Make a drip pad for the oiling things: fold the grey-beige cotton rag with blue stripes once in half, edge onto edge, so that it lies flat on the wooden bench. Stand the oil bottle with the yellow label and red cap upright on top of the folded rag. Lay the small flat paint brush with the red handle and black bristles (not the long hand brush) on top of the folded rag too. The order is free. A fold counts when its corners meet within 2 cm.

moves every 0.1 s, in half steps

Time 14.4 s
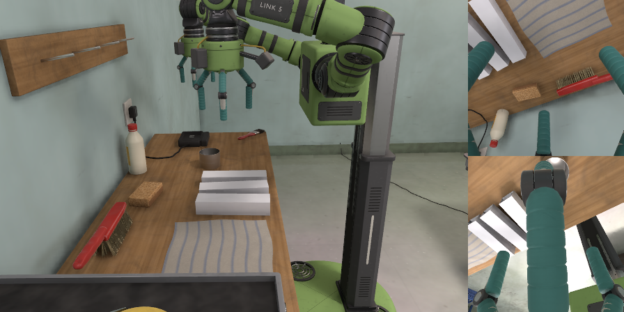C522 R467557555500600500502500600102e500519614 L493551441500600500498500400102e559514432

L500500500500500500487
L506522506500498500500e510506497
L516558514500494500476e522526486
L527596524500488500500e529552476
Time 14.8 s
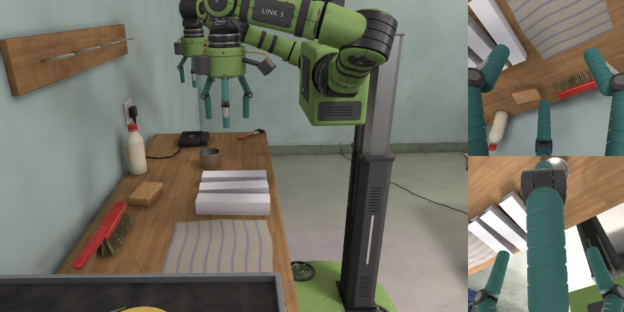C522 R467557555500600500502500600102e500519614 L494556443500600500500500400075e561515432

L534618529500486500481e535562474
L537628534500484500500e536562476
L538630537500486500481e535546485
L539632539500486500500e532524492
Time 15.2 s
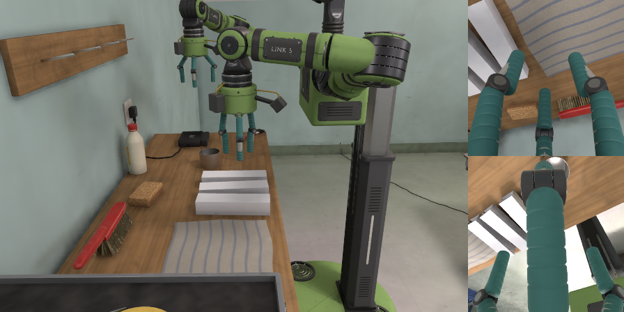C522 R467557555500600500502500600102e500519614 L500577448500600499509499400046e566525428

L540632537500486500500
L541634535503484499500
L538634532503484499500
L533636526502484501500
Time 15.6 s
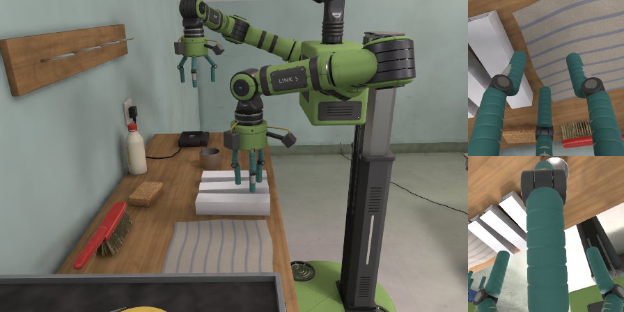C522 R467557555500600500502500600102e500519614 L506599453500600500517500402046e569526428

L526636522500484500500
L519628517500488500500
L512612513
L508582507
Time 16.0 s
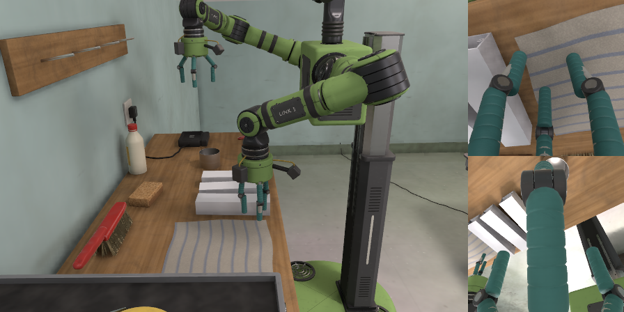C522 R467557555500600500502500600102e500519614 L509620456500600500524500403046e566533426

L504548501
hold
hold
hold
hold
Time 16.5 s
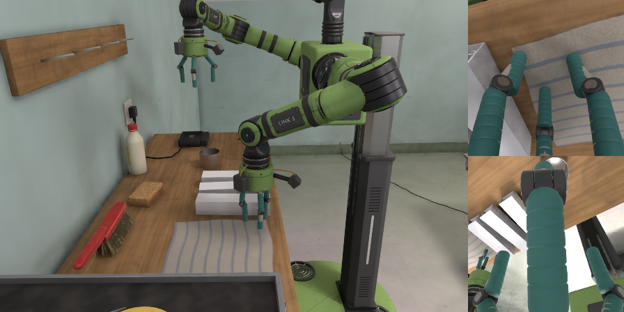C522 R467557555500600500502500600102e500519614 L510624456500600500524500403046e564536426

L499506504
L499512508
L499518508
L499520504
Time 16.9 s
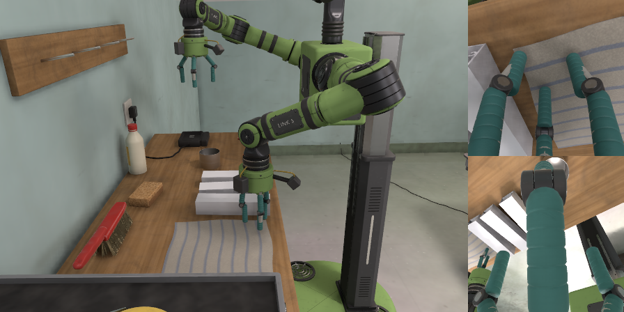C522 R467557555500600500502500600102e500519614 L510625457500600500524500403045e564537425

L499516502
hold
hold
hold
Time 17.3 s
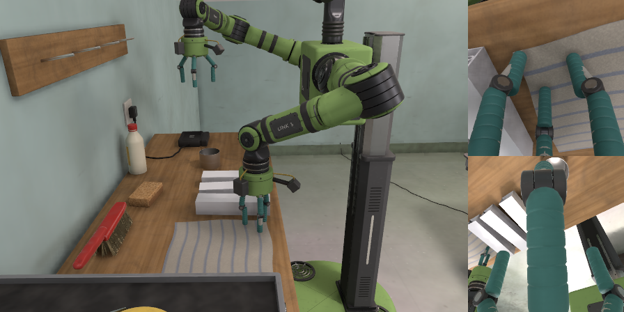C522 R467557555500600500502500600102e500519614 L510627457500600500524500403046e563539425

hold
L500504500500498500490
L500504500500498500490
L501504498500498500490
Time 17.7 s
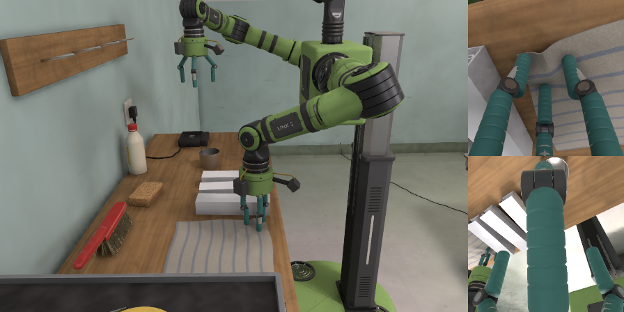C522 R467557556500600500502500600102e500519614 L509627457500600500524500403036e563539425

L501504498500500500490
L501506498500500500490
L501506498501500498490
L500506500501500498490
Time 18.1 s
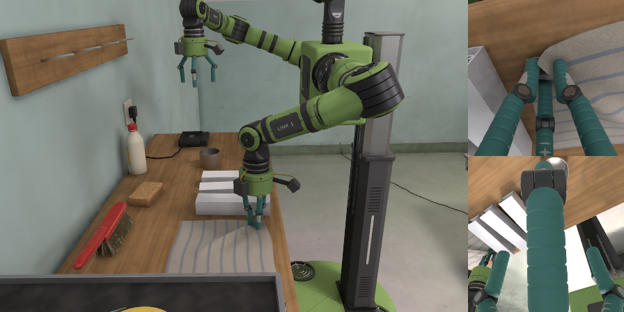C522 R467557556500600500502500600102e500519614 L510627457500600500525500403014e563538425

L500506500501502498492
L500502500500502500494
L503496499
L503478499
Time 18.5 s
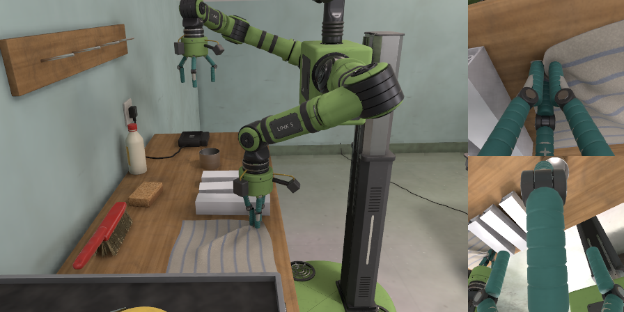C522 R467557555500600500502500600102e500519614 L510627457500600500524500403007e563539425

L501456498
L498428499
L500414500
L501432503
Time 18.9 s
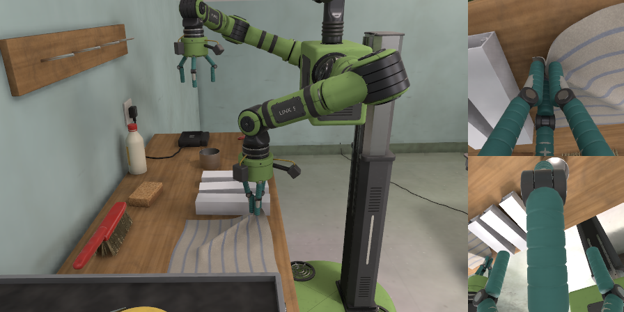C522 R467557555500600500502500600102e500519614 L509616457500600500524500403006e566532426

L502460501
hold
hold
hold
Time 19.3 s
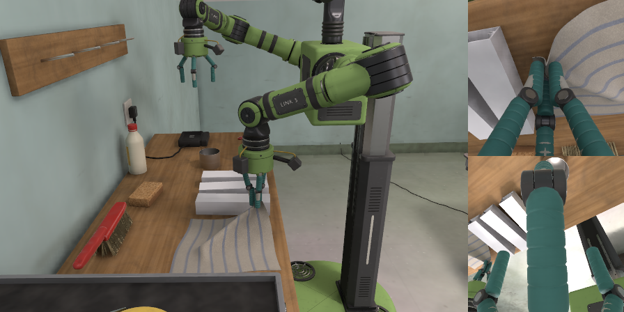C522 R467557555500600500502500600102e500519614 L510613457500600500524500403006e567530427

hold
L491496525500490500500
L481492548500482500500
L473492571500474500500
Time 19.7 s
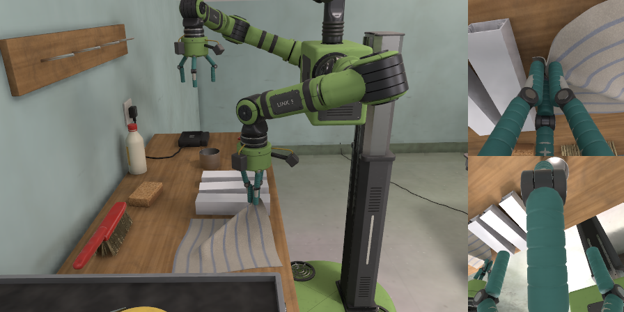C522 R467557555500600500502500600102e500519614 L508612462500600500529500404006e566533426

L469494578500472500500
L468500580500470500500
L468504580500472500500
L469508576500472500500
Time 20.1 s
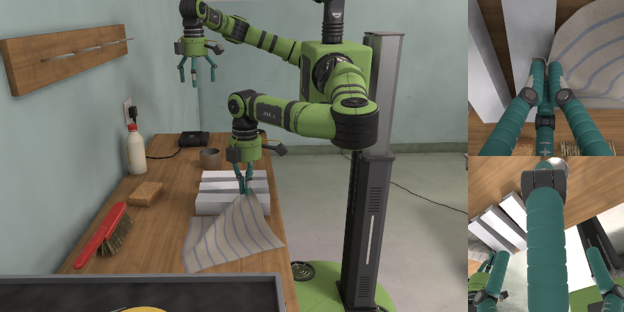C522 R467557555500600500502500600102e500519614 L503612474500600500544500410006e556555426

L472510569500476500500
L479516541498482499500
L489520513
L497520490
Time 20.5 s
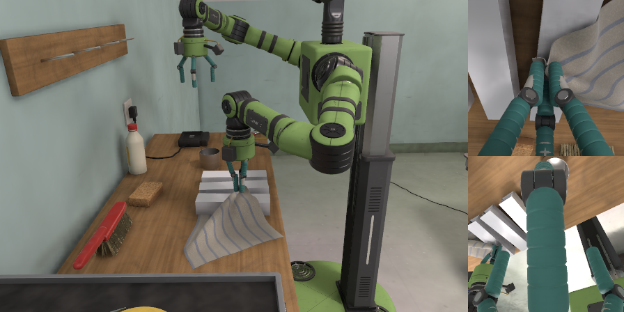C522 R467557556500600500502500600102e500519614 L500614481500600500553499415006e547569431

L500520481
L501516479
L500510483
hold
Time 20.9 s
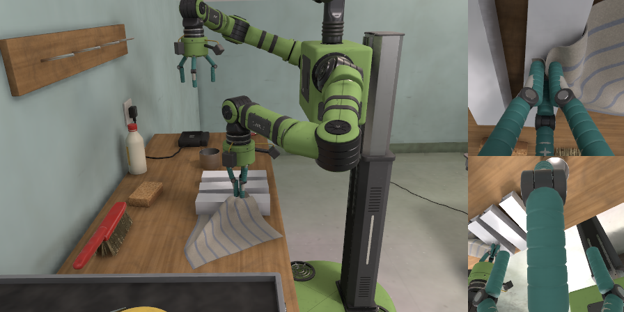C522 R467557555500600500502500600102e500519614 L500617478500600499553499415006e550567430

L499502496
hold
hold
L499500502502500501510
L501498504502500501521
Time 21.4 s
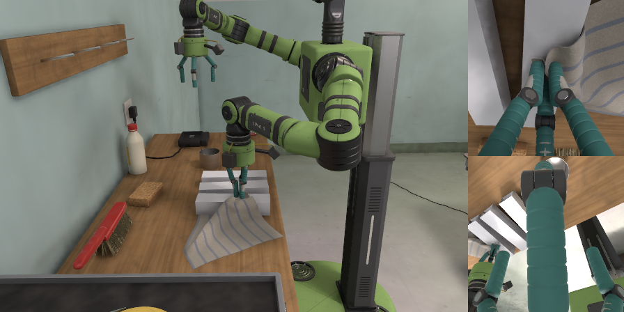C522 R467557555500600500502500600102e500519614 L500617478500600500553500415009e550567430

L500498506
L500500506500500500513
L500500506
L500502506500500500509
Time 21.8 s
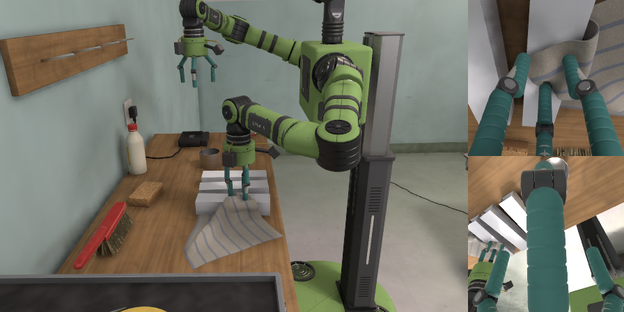C522 R467557555500600500502500600102e500519614 L500617478500600500553500415037e550567430

hold
hold
L501498503
L499494502
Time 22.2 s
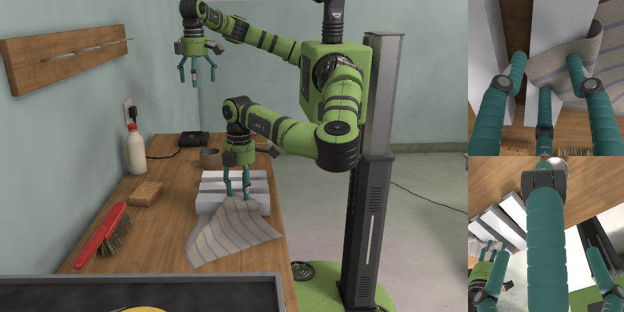C522 R467557555500600500502500600102e500519614 L500617479500600500553500415045e549568430

L500482500
L501472498500504500500
L502462494500516500500
R504502495498500499492 L506458489500530500500
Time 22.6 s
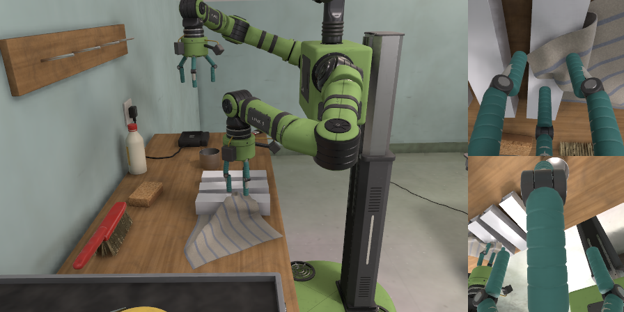C522 R467557555500600500502500600102e500519614 L500612479500600500549500413045e549566430

R515516476493502502500 L512460479500542500500
R530534449487506502483 L517466470500546500500
R542550428480508504500 L519476462500548500500
R549558413476510502490 L523484459500548500500
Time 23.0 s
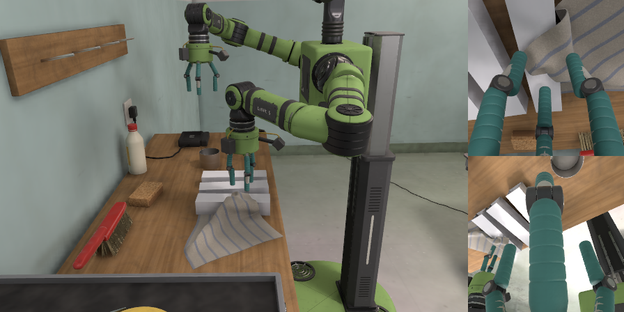C522 R472562547498600492505508600082e499521614 L503607474500600500525500403045e553558427

R553560408473510503500 L524490455500548500500
R556562407473512503489 L524494455500548500500
R556560407473510503500 L525496454500548500500
R556560407473510503489 L525498454500548500500
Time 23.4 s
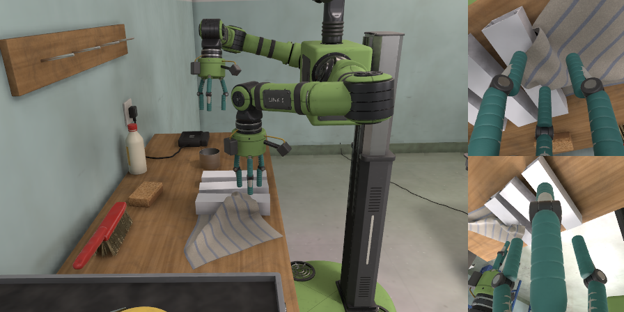C522 R480572532495597478511522597063e497527613 L506606467500600500498500400045e561542425

R554560406473510503500 L525500454500548500500
R554560405473510503490 L524504455500548500500
R551558401473510503500 L524508455500548500500
R549556401471510503496 L524510455500548500500
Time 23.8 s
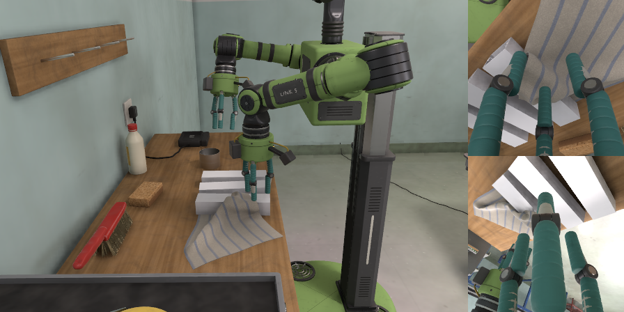C522 R489582516492593465516536592046e495533607 L510607459500600500471500404045e568528427

R544554397471512503500 L522516455500548500500
R541550394473512503500 L521520457500548500500
R536546392473510503500 L518526460500548500500
R533544388473510505500 L517532464500548500500
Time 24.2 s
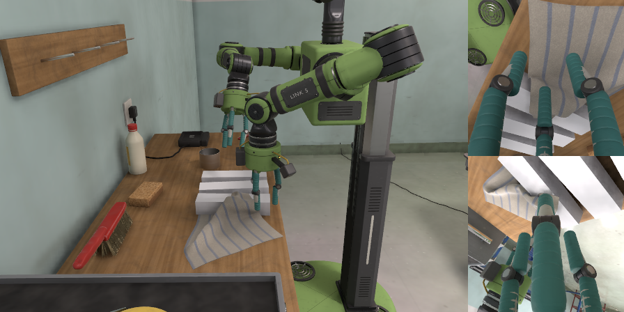C522 R496590499487587452521550584045e495540597 L514610452500600500446501416045e572522429

R529550392477508505500 L513538469500548500500
R525558397484506503500 L510542472499546502500
R517566409 L508550477500536500500
R512572424 L507554481500524500500
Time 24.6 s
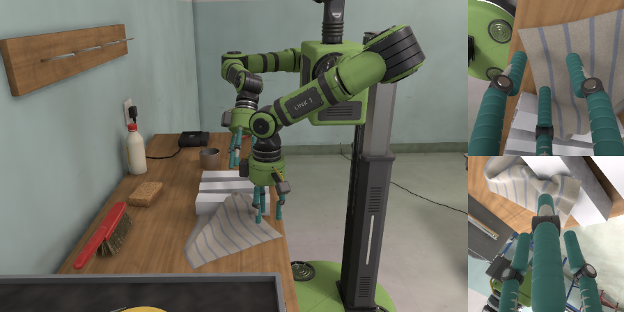C522 R500598484485582445523557579045e498547584 L515616448500600500429500430045e572523429

R505570444 L504542489
R500564464
R496544482
hold
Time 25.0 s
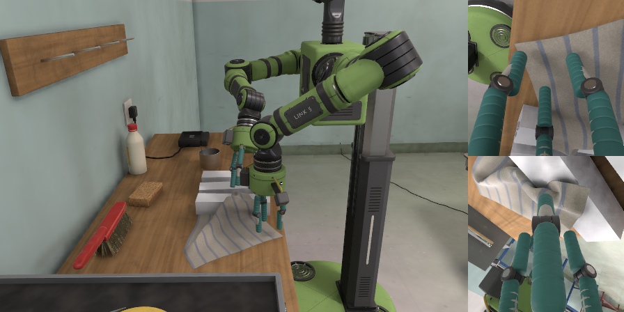C522 R500609476485582445523557579045e501553577 L516621447500600500425500433045e570525428

hold
hold
hold
R500514500 L499516502
R500528500 L501530503
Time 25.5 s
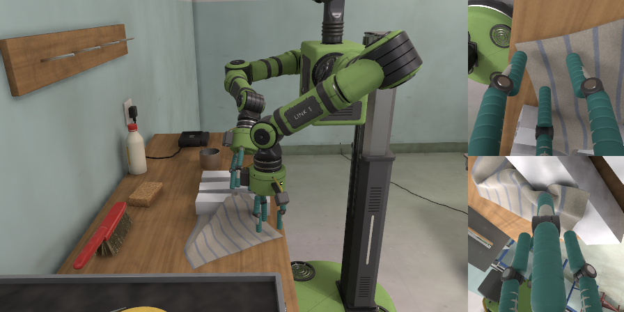C522 R500610476484582445523557579045e501554577 L516622447500600500425500433045e570525428

R500532500 L501538503
R500528500 L500532500
L500518500
R502508501
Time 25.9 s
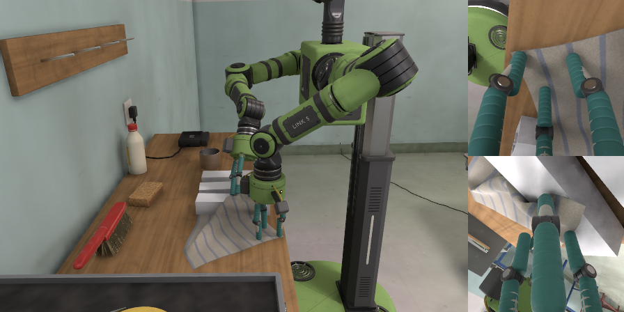C522 R500614476484582445523557579045e501557576 L516627447500600500425500433045e569529427

L501504503
L500504500500500500500
hold
hold
R498506499500500500490 L499504502500500500490
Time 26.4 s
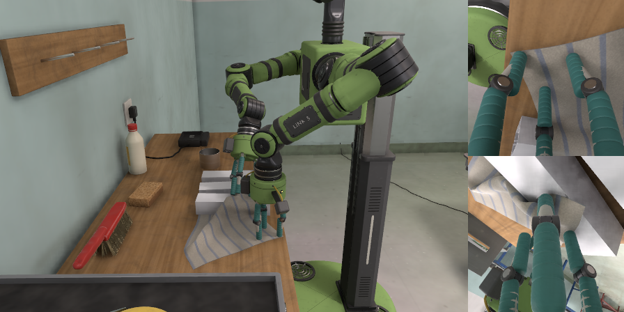C522 R500614476484582445523558579045e501557576 L516627447500600500426500433045e569529427

R498508499500500500478 L499504504500498500490
L498504506500500500490
R498506499500500500475 L499504504500500500490
R498506499 L499506504500500500490
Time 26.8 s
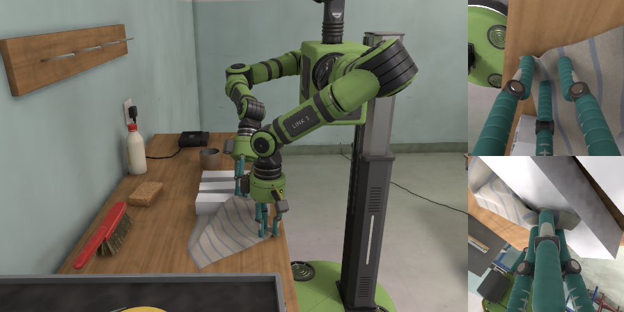C522 R500615476484582445522558579007e502557576 L516627448499600500426500433026e568529427

R499506497 L497506503501500498490
R501506498 L499506504501500498490
L499506502501500498491
R500502500 L500504500500500500492
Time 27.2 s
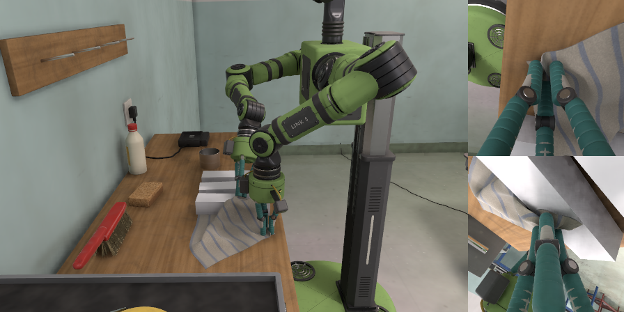C522 R500616476484582445522558579007e502558576 L515627449500600500426500433008e568530427

R500498500 L501498498500500500495
R500488500 L501488498
R500476500 L501476498
R500460500 L500460500
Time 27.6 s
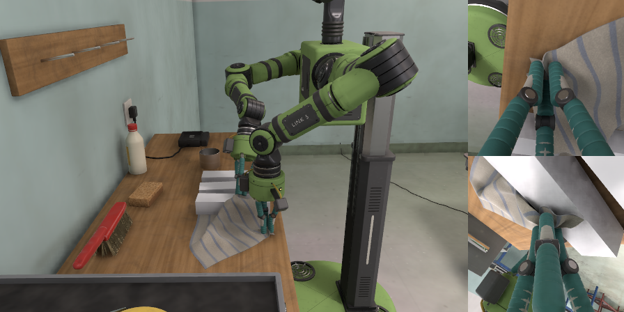C522 R500614476484582445523557579007e501557577 L515625448500600500426500433007e569528427

R500450500 L500450500
R500460500 L499460502
hold
L500492500
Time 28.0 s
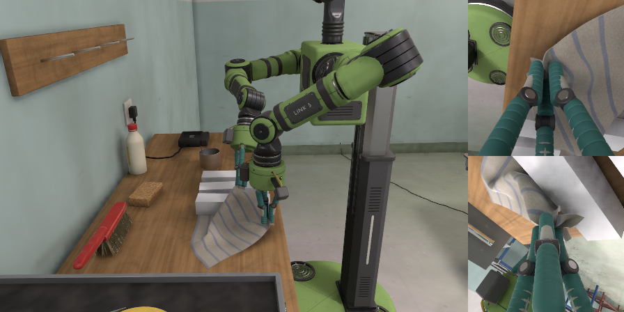C522 R500608476484582445522558579007e501553577 L516619449500600500426500433007e571524428

hold
hold
hold
R500498500
Re500496500 Le504508499
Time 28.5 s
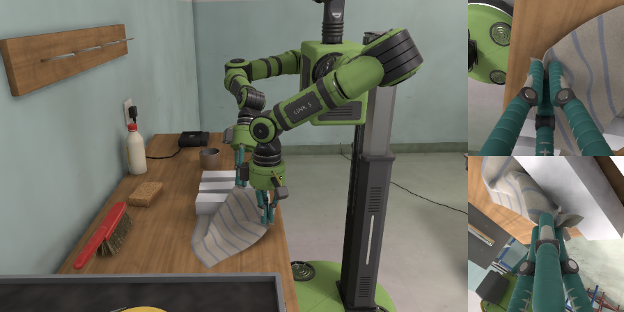C522 R500608476484582445522557579007e501553577 L515619448500600500426500433007e571524428

Re498500499 Le508512503
Re498508499 L500498500e511516504
Re497514501 L500498500e514518507
Re497518501 Le516520508
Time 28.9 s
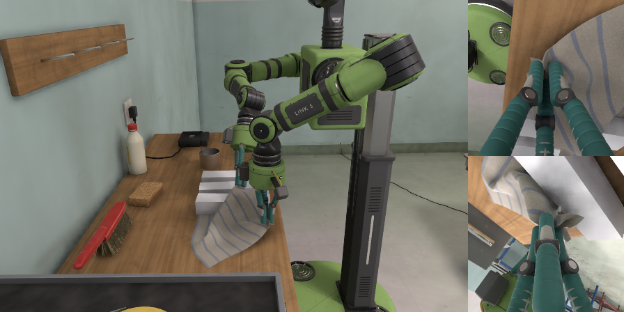C522 R500608476484582445522557579007e501554577 L515619448500600500426500433007e572526429

Re497522501 Le516524510
R500498500e499522502 Le518526510
Re499524502 Le518530510
Re500524500 Le518532510
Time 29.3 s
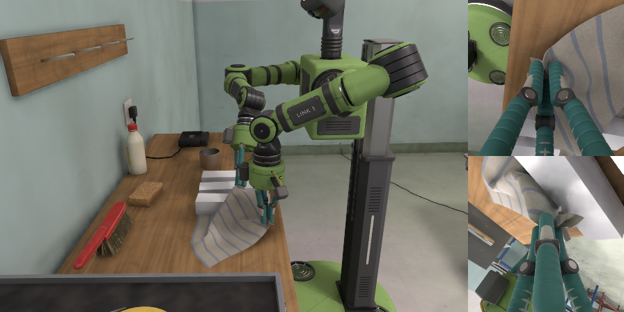C522 R500608476484582445522558579007e500557577 L515619448500600500426500433007e575530430

R500500500e500524500 Le518532510
Re500522500 Le514530509
Re500520500 L500502500e513526506
Re500514500 Le509520505
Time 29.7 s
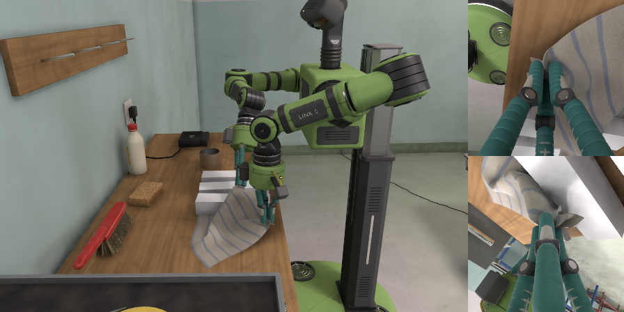C522 R500608476484582445522557579007e500561577 L515619448500600500426500433007e578535432

R500502500
R500502500
hold
hold
R513486488490504492500 L499492472500512500500
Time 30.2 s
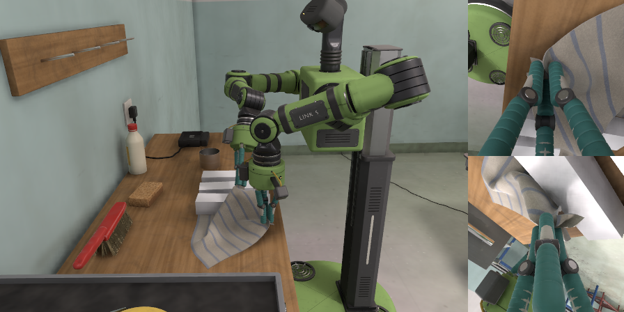C522 R500608476484582445522558579007e501562577 L515619448500600500426500433007e579537432

R528472474480508485500 L496480446500524500500
R541460461469510479500 L493464421500534500500
R545454456466510477500 L496454414500536500500
R546452454464510477500 L500444415500538500500
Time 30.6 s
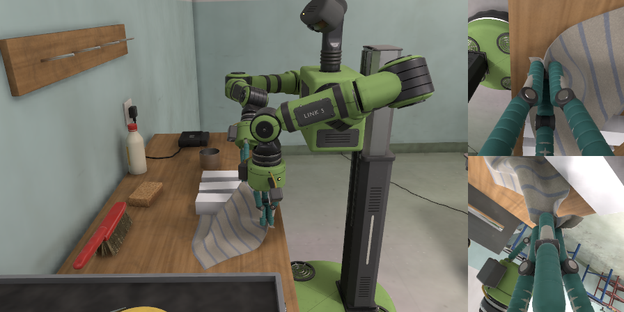C522 R505602471489575435532565569007e500564577 L515614438500600500416500445007e581536433

R545452456464510475500 L502438420500538500500
R547452457464510475500 L504430427498540499500
R546452459466510476500 L506424434498540499500
R544454460474506483500 L509424444498538499500
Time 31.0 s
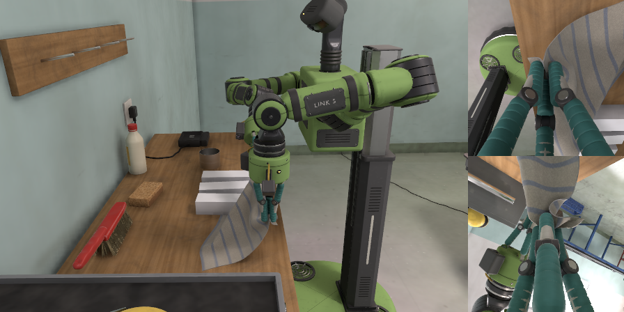C522 R513594464494562422545572553007e501568577 L515603426500600500406500465007e584536433

R540460463482504490500 L509430455500532500500
R528472474 L508452471500522500500
L505474485
hold
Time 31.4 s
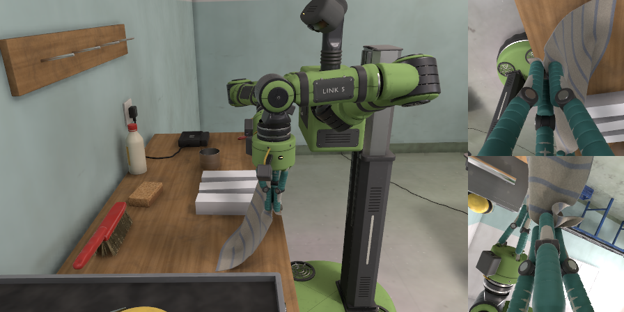C522 R518589459495556417549573547006e502569573 L516594420500600500402500479007e585536434

hold
hold
hold
R505482498499498504500 L506472496
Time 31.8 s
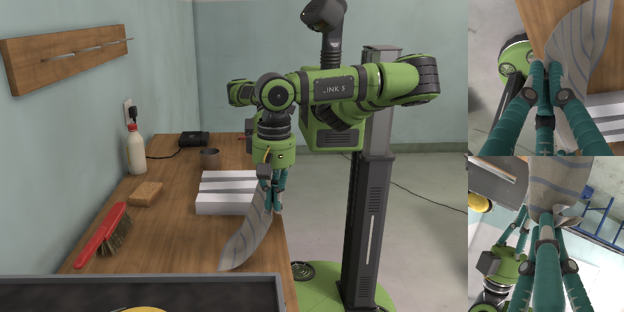C522 R518589459495556417549573547006e502569573 L516594420500600500402500479007e585536434

R508464494495496507500 L512442496
R513448494495494509500 L517416493
R513446494494492511500 L518408496
R499454496494492511500 L504418495e490476511
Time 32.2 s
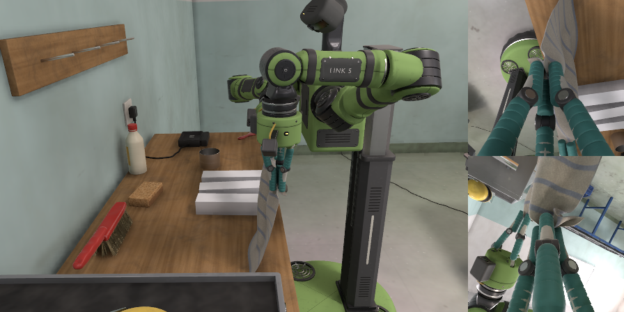C522 R520581458495553416544577546006e503565572 L519581419500600500402500479007e586533435

R480468495495494509500 L484440497e475480506
R458502498 L458484498e458494494
R441534499497498503500 L441524500e448508484
R432558500 L432554500e444520478
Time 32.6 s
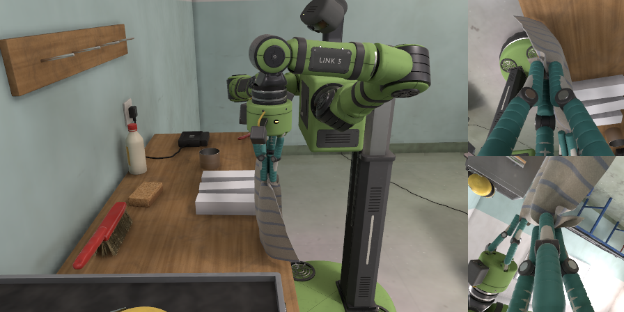C522 R513582458495552414540579546006e502565573 L513578418500600500402500479007e581532435

R428568500 L430568501e440524479
R429570503 L430570501
R428568505 L429570503
R428570505 L429570503
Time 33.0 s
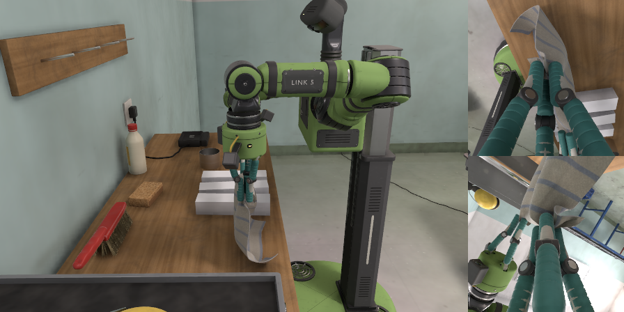C522 R502593458496551414540580545006e501572576 L501589419501600500402501479007e571536432

R429568503 L429570503
R429570503 L430570501
R429568503 L430570501
R429572503 L432572502
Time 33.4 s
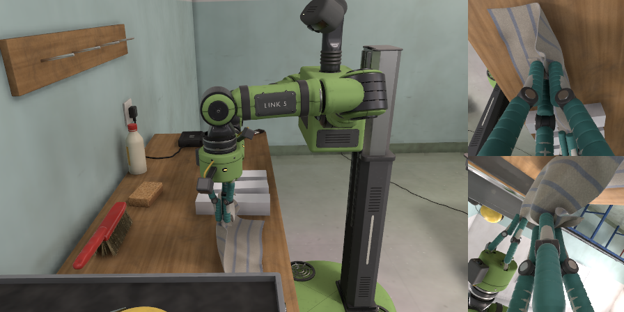C522 R490604459496551414540580546006e501578577 L490601419501600500402501479007e560541430

R438572502 L438572502
R466570501 L466574501
R498564499 L503572499e503528491
R534544499 L543564498e542530483
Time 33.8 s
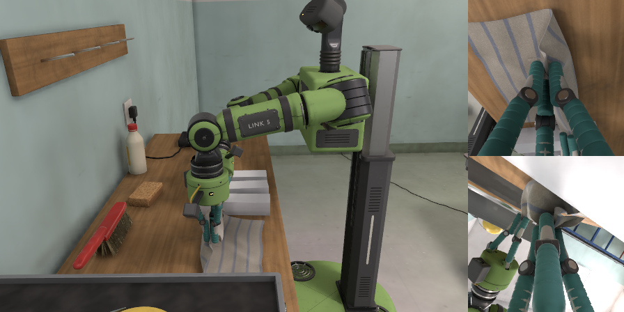C522 R485616459496551414540580545006e503585576 L485613419501600500402501479007e552544430

R556522498 L568552498e565518484
R565506497 L577542499e568498492
R558502499 L572536500
R539500499 L551524499
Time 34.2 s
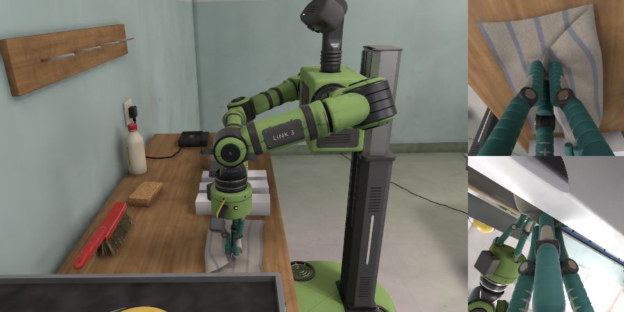C522 R494617458495551414540580545006e503586577 L496620419500600500402499479007e562545428

L530514500
hold
hold
hold
hold
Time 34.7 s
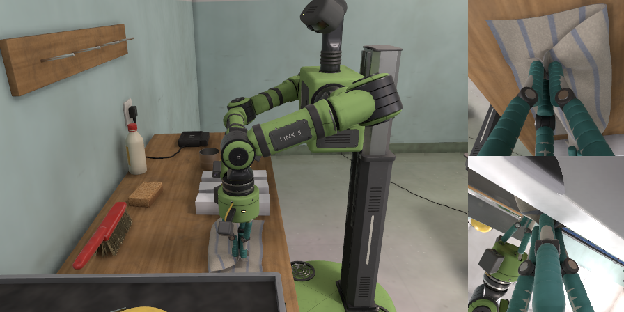C522 R496617458495551414540580545006e503586577 L499621419500600500402500479007e565544429

Re498490499
R500500500e495478496
Re492466497
R506502500502498501500 L504502499
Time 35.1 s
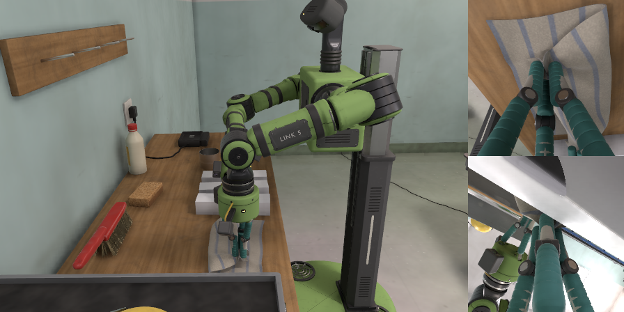C522 R496617458495551414540580545006e502584577 L499621419500600500402500479007e565544429

R522504497504494501500 L516504497
R538508494506488500500 L529504495
R549510494508486501500 L537506492
R551510492508484501500 L541506493
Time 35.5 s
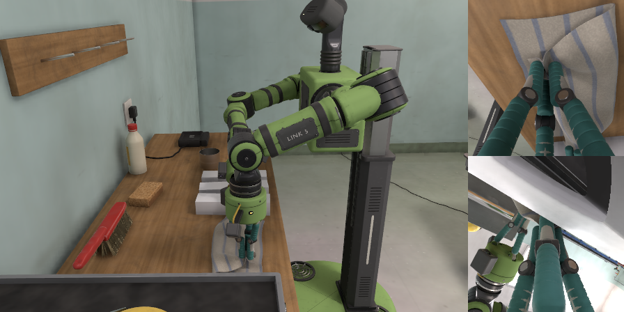C522 R502618457500554416537578550006e503581575 L503622418500600500402500479007e567541430

R551510492508484503500 L541508493
R544512494508486503500 L534510493
R527512495 L519514494
R506514496 L504518495
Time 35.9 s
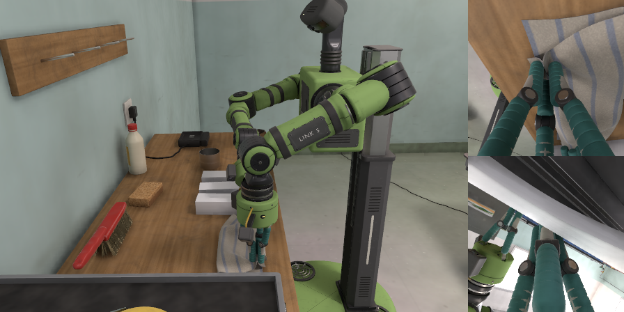C522 R508620456505557418532577556006e504581573 L508624417500600500402500479007e571539431

R491512495 L491520497
R487510495 L485520495
R487506495e506518496 L484516497
R489502496e506522500 L489510496
